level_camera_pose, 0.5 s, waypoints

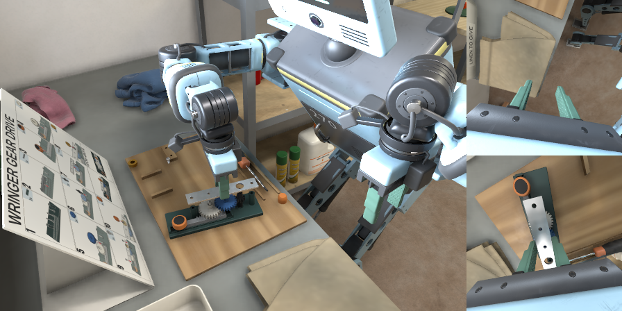R -50 572 583, 0 100 0, -29 0 96, 30. L 220 439 394, 0 100 0, 83 0 56, 48. Base. Camera 1466, -3 64 77, 100 4 0
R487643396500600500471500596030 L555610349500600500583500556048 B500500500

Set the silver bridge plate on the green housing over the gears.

R487645395500600500472500596001
